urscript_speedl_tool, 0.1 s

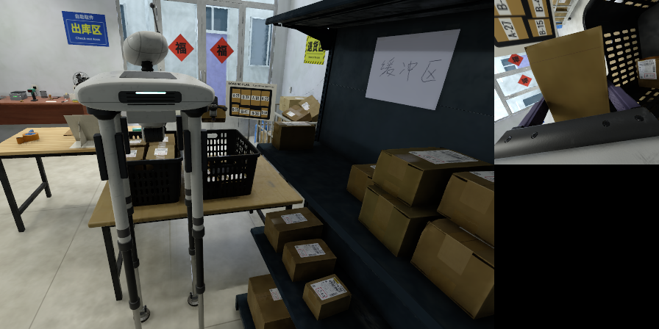R -223 389 1864, -8 48 87, 9 87 -48, 97. Base. Camera 901, 2 39 92, 100 -5 0

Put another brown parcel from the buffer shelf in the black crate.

speedl(in_tool([0.178, 0.097, 0.093, -0.15, -0.45, -0.19]), a=5)
rq_move(52)
set_base([0.000, 0.000, 0.00])
